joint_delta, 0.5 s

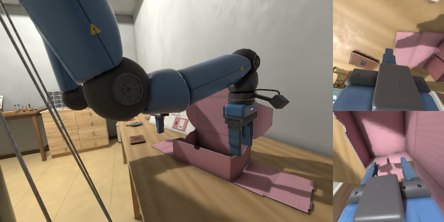R joints -6 16 88 0 -103 -100, 529 -165 78, 2 0 -100, 96 29 2, 67. L joints -3 -1 104 0 -103 15, 427 195 49, 1 0 -100, 20 -98 0, 0. Torso joints 736. Base. Camera 178 -442 264, 41 90 -18, 90 -42 -7

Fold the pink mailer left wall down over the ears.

R502502477502512498501 L488500439499555516500 B500500500
